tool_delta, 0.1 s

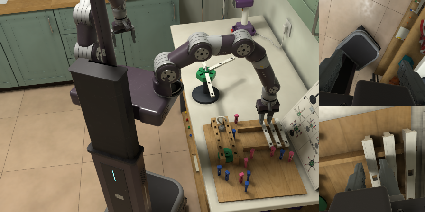R 408 1283 1239, 0 100 1, 100 0 7, 27. L -268 1090 1694, 0 100 0, 96 0 28, 94. Base. Camera 1363, -5 68 73, 100 7 0

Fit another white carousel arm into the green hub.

R500500503500500500500 L500500500500500500500 B500500500
